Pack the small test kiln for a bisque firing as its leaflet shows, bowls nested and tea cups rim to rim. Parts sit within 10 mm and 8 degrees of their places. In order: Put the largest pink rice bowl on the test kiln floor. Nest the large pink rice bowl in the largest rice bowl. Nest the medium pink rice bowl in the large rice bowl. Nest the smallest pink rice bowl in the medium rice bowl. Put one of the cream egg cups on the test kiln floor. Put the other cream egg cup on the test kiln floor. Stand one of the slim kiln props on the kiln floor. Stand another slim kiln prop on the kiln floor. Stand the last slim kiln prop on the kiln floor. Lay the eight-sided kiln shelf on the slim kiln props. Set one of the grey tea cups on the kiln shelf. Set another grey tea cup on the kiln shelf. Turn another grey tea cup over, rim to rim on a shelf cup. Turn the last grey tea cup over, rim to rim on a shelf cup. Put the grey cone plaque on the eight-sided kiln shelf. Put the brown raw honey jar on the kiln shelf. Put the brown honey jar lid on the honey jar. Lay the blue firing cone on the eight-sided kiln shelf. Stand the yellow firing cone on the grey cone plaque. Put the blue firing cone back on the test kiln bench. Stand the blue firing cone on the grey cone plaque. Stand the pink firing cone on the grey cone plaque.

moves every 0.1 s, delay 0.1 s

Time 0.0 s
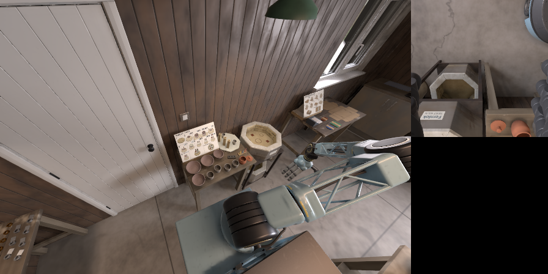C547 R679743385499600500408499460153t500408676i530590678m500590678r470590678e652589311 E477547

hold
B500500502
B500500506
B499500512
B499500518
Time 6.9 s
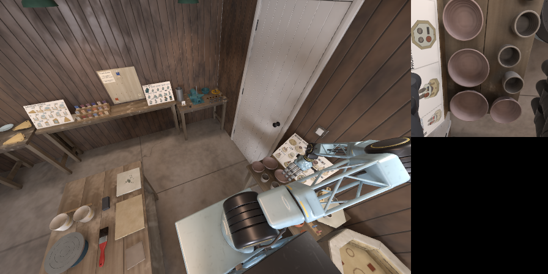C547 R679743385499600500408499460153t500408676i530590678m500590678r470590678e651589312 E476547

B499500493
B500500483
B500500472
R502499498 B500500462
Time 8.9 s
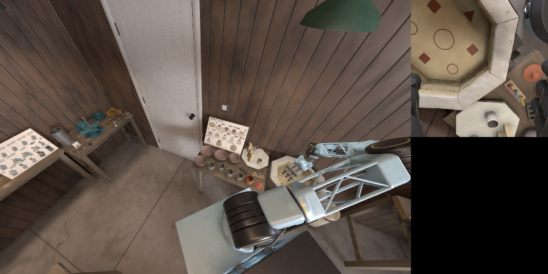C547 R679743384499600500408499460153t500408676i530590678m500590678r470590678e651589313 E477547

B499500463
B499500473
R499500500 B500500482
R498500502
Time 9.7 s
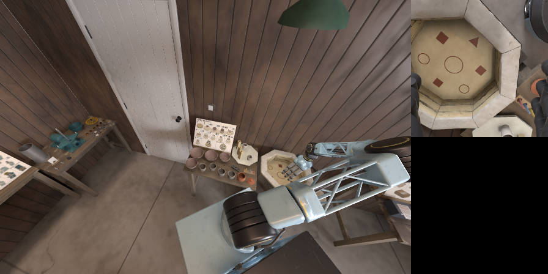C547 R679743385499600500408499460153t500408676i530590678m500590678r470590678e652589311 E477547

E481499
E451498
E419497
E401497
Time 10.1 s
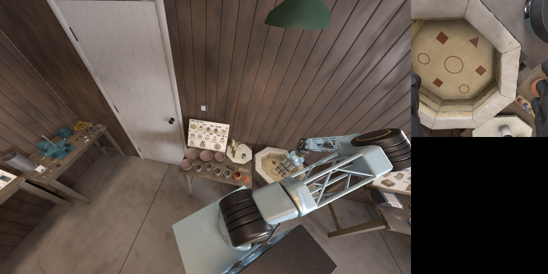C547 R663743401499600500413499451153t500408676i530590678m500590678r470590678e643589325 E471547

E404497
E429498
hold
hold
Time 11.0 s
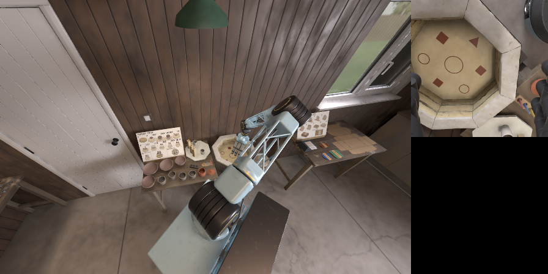C546 R583743450500600499439499421153t500408676i530590678m500590678r470590678e594589372 E448546

R471497503500501500500t500502500i500499500m500499500r500499500
R454495505t500505502i500497501m500497501r500497501
R446495505500501500500t500501500i500499500m500499500r500499500
R443494504500501500500
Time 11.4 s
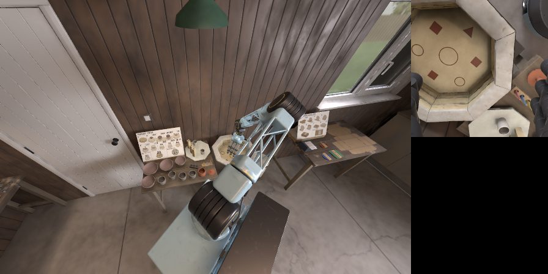C546 R570742452500600499438499422153t500410677i530589679m500589679r470589679e589587376 E448546

R443494503500501500500
R442494502500501500500
R442494501500501500500
R442495499500501501500
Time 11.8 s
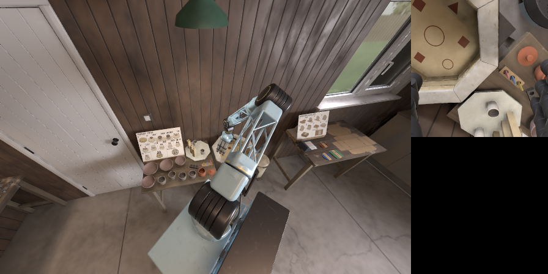C546 R546740453500600500437500423153t500409676i530589678m500589678r470589678e576582384 E448546

R443495498500502501500
R443494496
R442493496500501500500
R441494495500501500500
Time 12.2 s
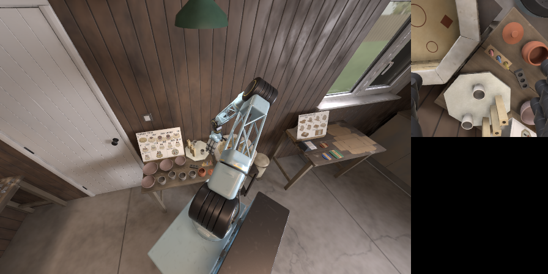C546 R523738452500600500435500424153t500409676i530589678m500589678r470589678e562578390 E448546

R442494495
R443494494500501500500
R444494493
R443494493500502501500
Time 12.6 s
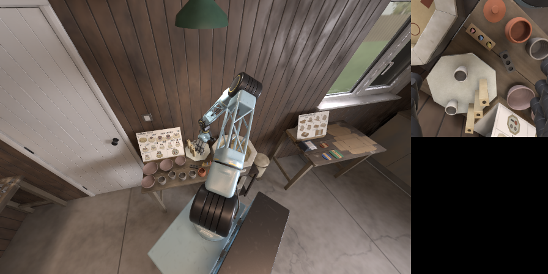C546 R499735450500600500434500425153t500409676i530589678m500589678r470589678e546574395 E448546

R443494493
R443494493499501500500
R443494493499501500500
R442494493500502500500
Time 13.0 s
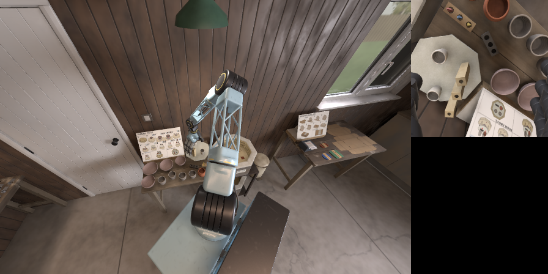C546 R476733447500600499432500427153t500409676i530589678m500589678r470589678e530572399 E448546

R443494491
R443494491500501500500e465501503
R443494491e467503503
R444494491500501501500
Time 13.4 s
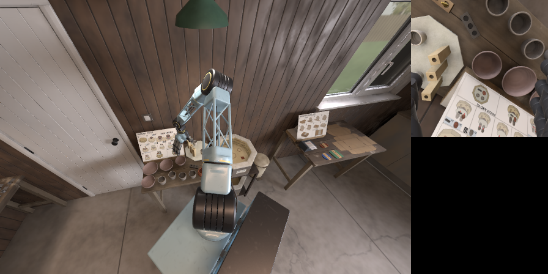C546 R453730444500600500430500428153t500409676i530589678m500589678r470589678e515572401 E448546

R444494490
R443494489500502500500
R443494489
R444495488500501500500
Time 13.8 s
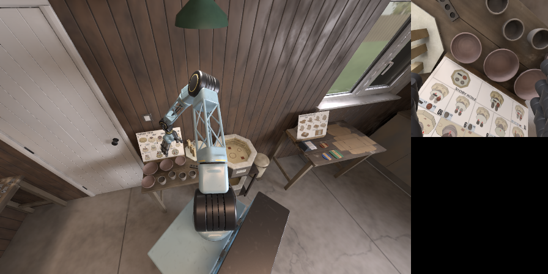C546 R430728440500600499429500430153t500409676i530589678m500589678r470589678e500574401 E448546

R445495487501501501500
R445495485
R445495483500501500500
R445495482500501500500
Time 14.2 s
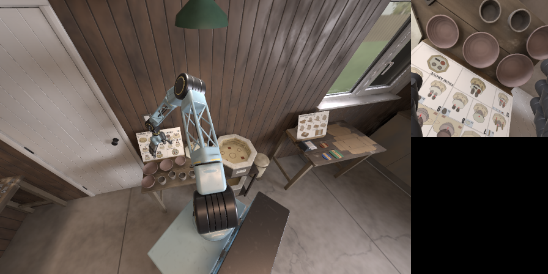C546 R407726434500600500428500431153t500409676i530589678m500589678r470589678e484576399 E448546

R446495482500501500500
R447495481
R450495481500501500500
R459496485
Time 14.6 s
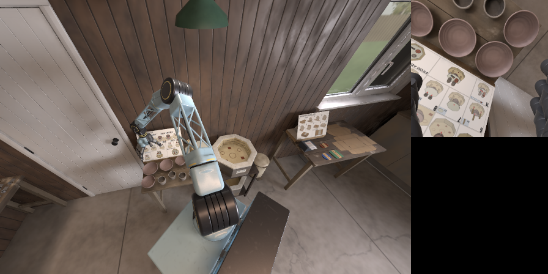C546 R385724427501600500427500432153t500409676i530589678m500589678r470589678e469579396 E448546

R471497489500501501500
R486498494
hold
R500500500
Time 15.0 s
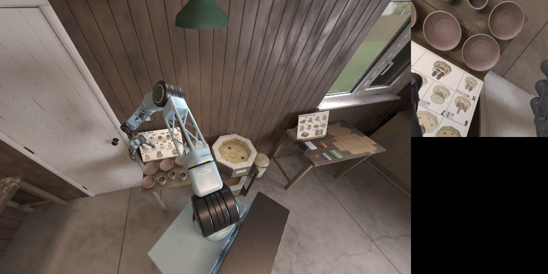C546 R375723423500600500426500432153t500409676i530589678m500589678r470589678e460581394 E448546

hold
hold
R500503499e500503500
R501508500e501508500
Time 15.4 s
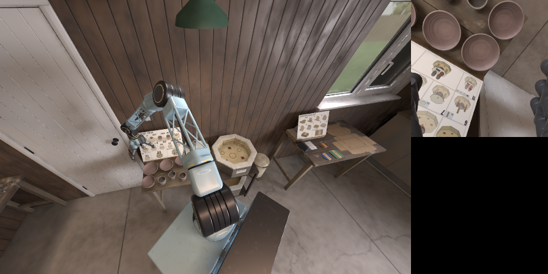C546 R375723423500600500426500432153t500409676i530589678m500589678r470589678e460581394 E448546

R501514500e501514500
R500519501e501519500
R500523500e500523501
R500528500e498526501
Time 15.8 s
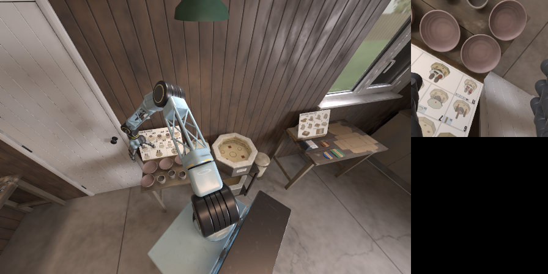C546 R375723423500600500426500432153t500409676i530589678m500589678r470589678e460580394 E448546

R500526500e499524501
R500521500e500521500
R500518500e501519499
R501522500e500523500
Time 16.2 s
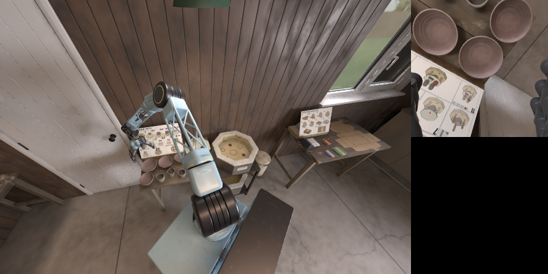C546 R375725423500600500426500432153t500409676i530589678m500589678r470589678e460581394 E448546

R500525500e499524500
R500522500e500523500
R500521500e500522500
R500521500e500522500
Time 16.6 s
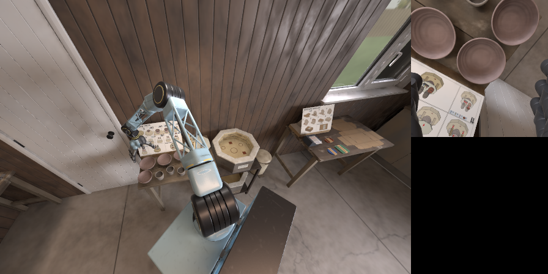C546 R375725423500600500426500432153t500409676i530589678m500589678r470589678e460581394 E448546

R500523500e499523500
R500523500e500523500
R500523499e500523500
R500521500e500522500
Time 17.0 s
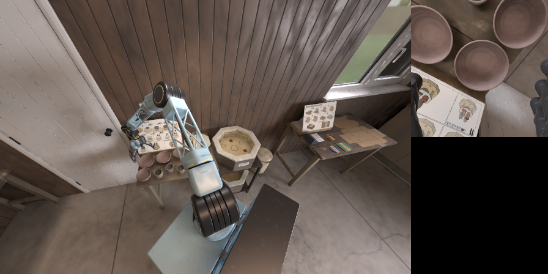C546 R375725423500600500426500432153t500409676i530589678m500589678r470589678e460581394 E448546

R500521500e500521500
R500520500e500521500
R500521500e500522500
R500521500e500522500
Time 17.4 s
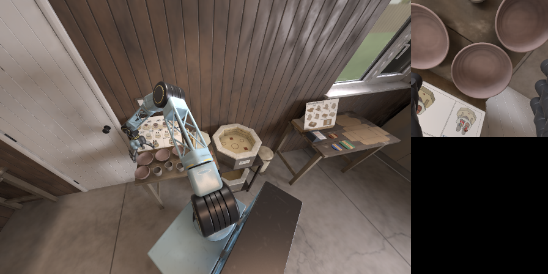C546 R375725423500600500426500432153t500409676i530589678m500589678r470589678e460581394 E448546

R500518500e501519499
R500511500e502514499
R500505500e501507499
Re500502500
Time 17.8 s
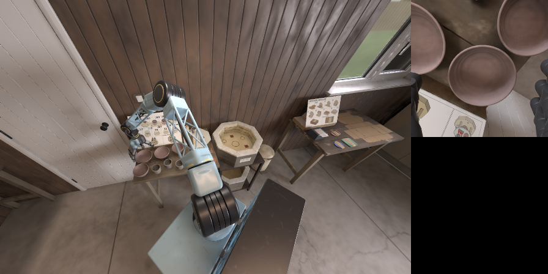C546 R375723423500600500426500432153t500409676i530589678m500589678r470589678e460581394 E448546

hold
hold
hold
R495512503
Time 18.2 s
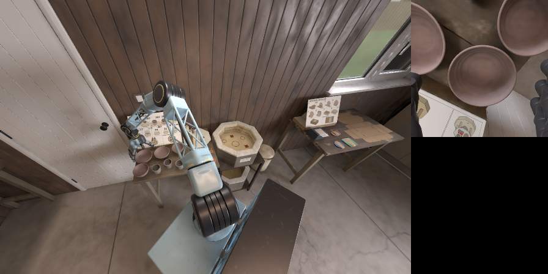C546 R375723423500600500426500432153t500409676i530589678m500589678r470589678e460581394 E448546

R489525508
R484539511
R484542511501500500500
R489537507
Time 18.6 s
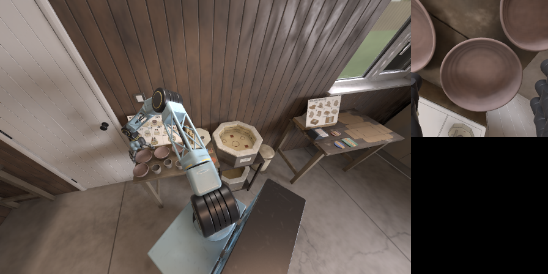C546 R371734426500600499426499432153t500409676i530589678m500589678r470589678e456590395 E448546

R495526504
R499514501
hold
hold
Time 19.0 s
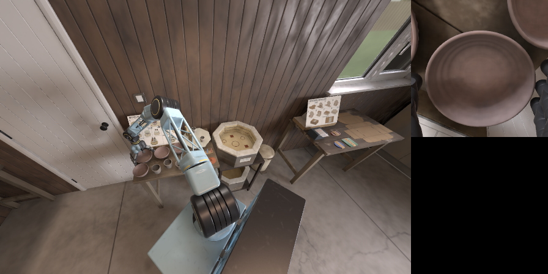C546 R368744427500600500426500432153t500409676i530589678m500589678r470589678e451600396 E448546

hold
Rt500501500i500499500m500499500r500499500
Rt500505500i500495500m500495500r500495500
Rt500508500i500492500m500492500r500492500
Rt500510500i500490500m500490500r500490500
Rt500510499i500490499m500490499r500490499
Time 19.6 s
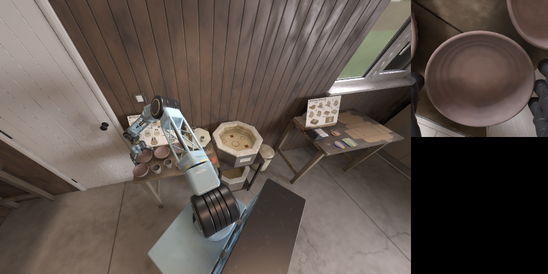C546 R368743427500600500426500432147t500414677i530584679m500584679r470584679e452600396 E448546

Rt500508499i500490499m500498499r500490499
Rt500497501i500503500m500500501r500503500
Rt500500502i500504501m500497502r500504501
Rt500504503i500502501m500495502r500502501
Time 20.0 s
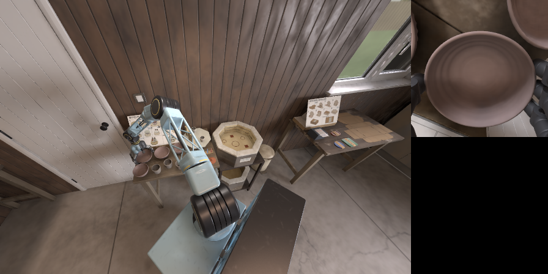C546 R368744427500600500426500432139t500419675i530575678m500581677r470574678e452600396 E448546

Ri500498501m500496501r500498501
Rt500508502i500495501m500494501r500495501
Rt500507501i500496500m500493501r500496500
R501499500m500492501
R501491500i500498500m500491502
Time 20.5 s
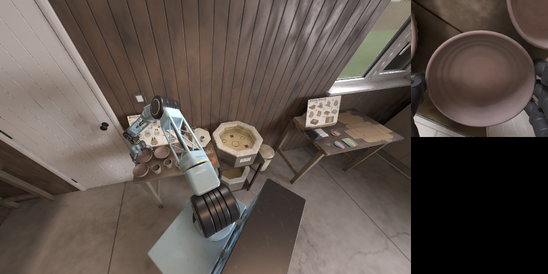C546 R368743427500600500426500432137t500420677i530575679m500580678r470574679e451600396 E448546

R501480500
R501464500
R503452500m500493501
R507444502
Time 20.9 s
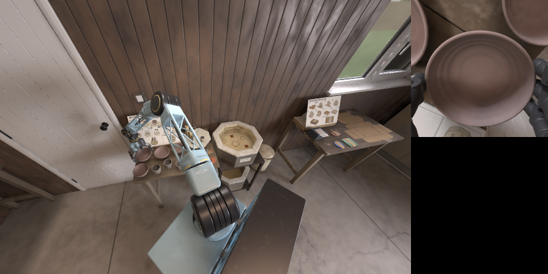C546 R369736427500600500426500432137t500419677i530574679m500579678r470574679e454595395 E448546

R513442503
R518443505
R525446506
R532451508
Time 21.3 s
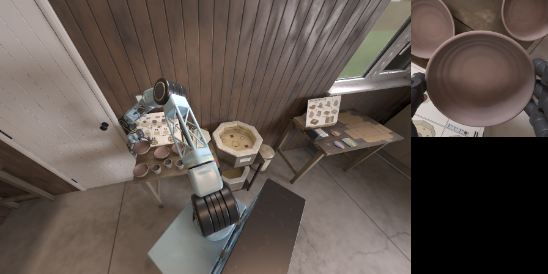C546 R375711429499600501426500432137t500419677i530574679m500579677r470574679e462578393 E448546

R539456510
R546464512
R551472513
R556481515
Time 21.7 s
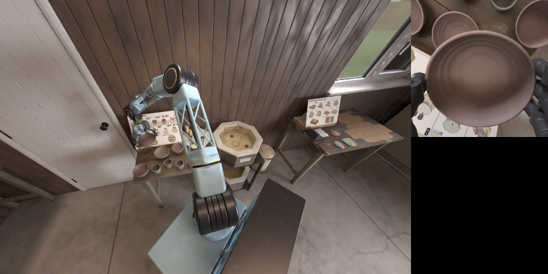C546 R391694433499600501426500432137t500419677i530575679m500579677r470574679e477563391 E448546

R557487516
R558494516
R558498515
R558503514
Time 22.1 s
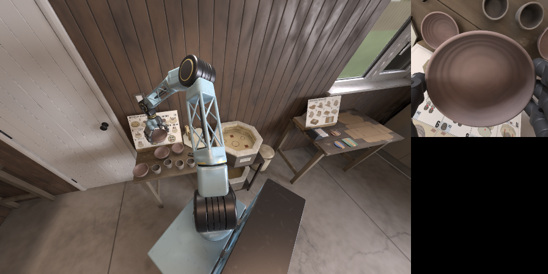C546 R414690439499600500426500432137t500419677i530575679m500579677r470574679e494555389 E448546

R557505515500500499500e537496500
R558508515
R558509515
R558509515
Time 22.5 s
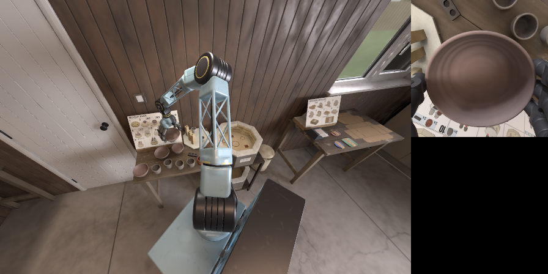C546 R438693445500600500426500432137t500419677i530575679m500579677r470574679e509553389 E448546

R557508514
R557508515m500492502
R557508515
R557509514
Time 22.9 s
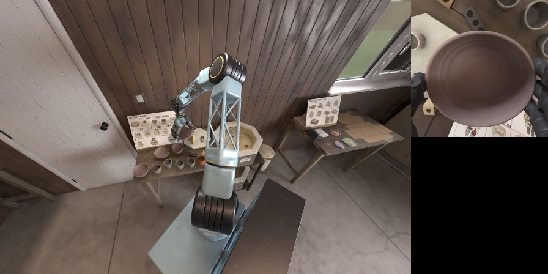C546 R461696451500600500426500432137t500419677i530575679m500579677r470574679e523554388 E448546

R557508514
R557508515500501499500
R558508515
R557509514
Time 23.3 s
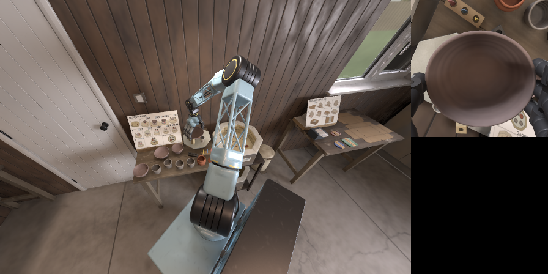C546 R484700457500600500426500433137t500419677i530574679m500579678r470574679e537556387 E448546

R557508514
R557508515e534513496
R557508515
R558509515
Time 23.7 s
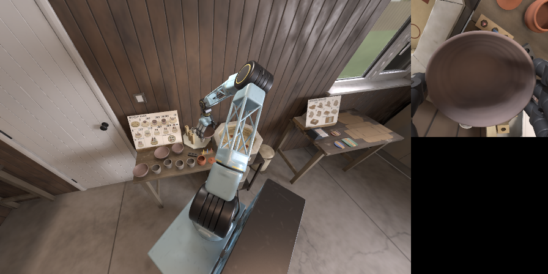C546 R508704463500600500426500433137t500419677i530574679m500579678r470574679e550560386 E448546

R557508514
R557508514
R557509514
R557510514
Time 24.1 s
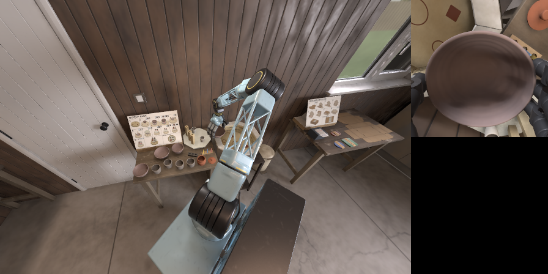C546 R531707469500600500426500433137t500419677i530574679m500579678r470574679e562566384 E448546

R556511514
R556512515501500499500
R556514514
R556516514
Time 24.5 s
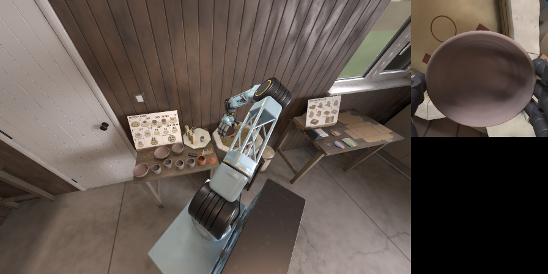C546 R554713475500600500426500433137t500419677i530574679m500579678r470574679e573575383 E448546

R554518514
R551522513
R543525511t500505501r500498501
R530524507
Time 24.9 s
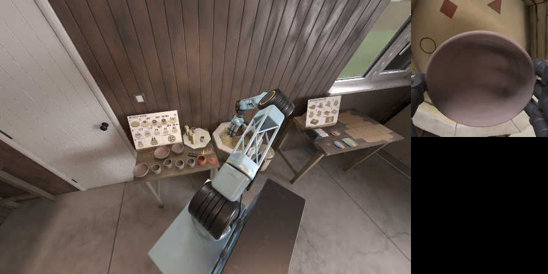C546 R576721481500600500426500433137t500419677i530574679m500579678r470574679e581587383 E448546

R516520503
R505511501t500507501i500497500m500490502r500497500
hold
R499499500
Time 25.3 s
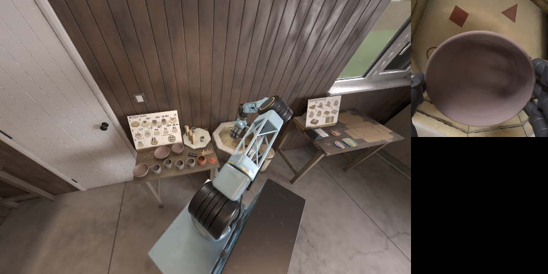C546 R582728482500600500426501433137t500419676i530573679m500578678r470573679e583596384 E448546

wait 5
R499499500
hold
hold
hold
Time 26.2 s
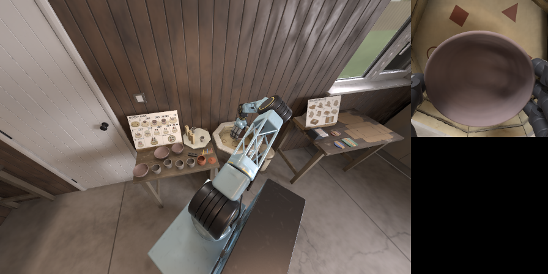C546 R582728482501600501426501433137t500418676i530573679m500578678r470572679e583596385 E448546

R496509500501500501500
R493520501
R494535501501500501500
R498541502
R500543500
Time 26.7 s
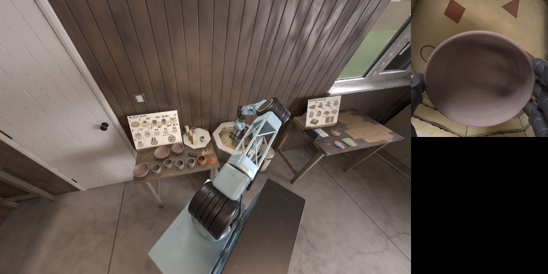C546 R580736483500600502426501433137t500418676i530573679m500578678r470572679e583601386 E448546

R500537500
R500527499
R500517500t500508501i500499500r500499500
R500508500
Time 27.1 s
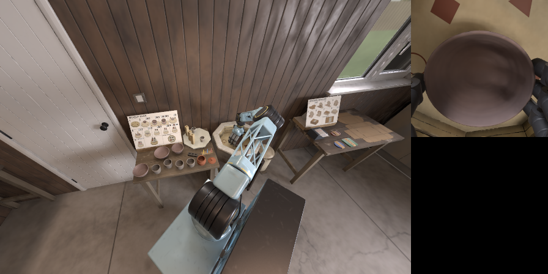C546 R580751483499600502426500433137t500418676i530573679m500578678r470572679e583612389 E448546

hold
hold
hold
hold
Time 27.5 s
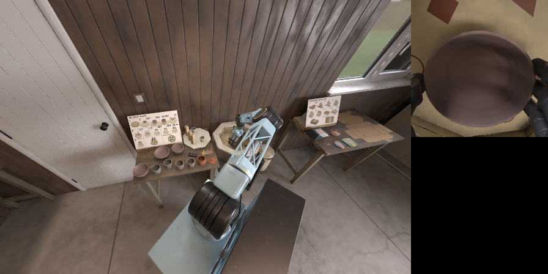C546 R580754483499600502426501433136t500419676i530573679m500578678r470573679e582614390 E448546

hold
Rt500504501i500499500m500496501r500499500
R500500500t500500501i500500501m500500501r500500501
Rt500499500i500501500m500501500r500501500
Ri500501500r500501500
Rt500499500i500501500m500501500r500501500
Ri500502500r500502500
Rt500495500i500506500m500505500r500506500
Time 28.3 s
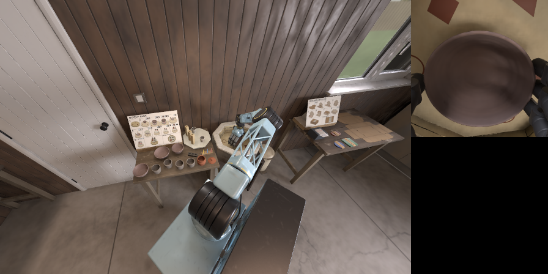C546 R580754483499600502426501433140t500417675i530574679m500580678r470574679e582614390 E448546

Rt500493500i500510500m500507500r500510500
Rt500496501i500509500r500510500
Rt500497500i500508499m500504500r500508499
Rm500501500
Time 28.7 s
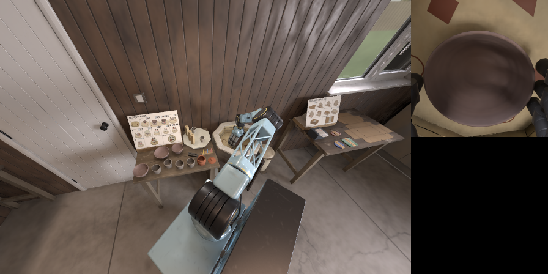C546 R580754483499600502426501433153t500410675i530584679m500587678r470584679e582614390 E448546

Rt500499500
Ri500501500
hold
R500492499
R499478499
R494463498
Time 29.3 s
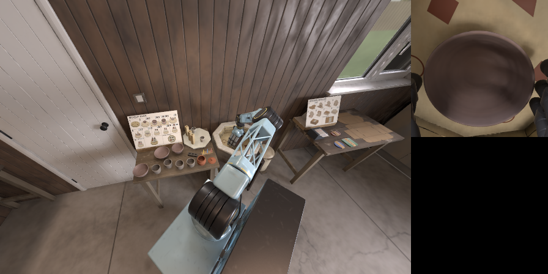C546 R580753483499600502426501433153t500409676i530588678m500588678r470588678e582614389 E448546

R485453495500499500500
R475451493
R466454490
R458462488499499500500
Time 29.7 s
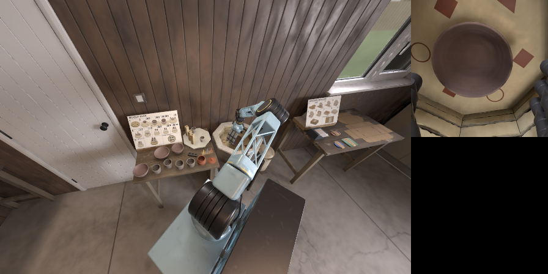C546 R576738482500600503426502432153t500409676i530588678m500588678r470588678e582598386 E448546

R452468487499498500500
R448475485
R446479484499498501500
R445483484499498501500
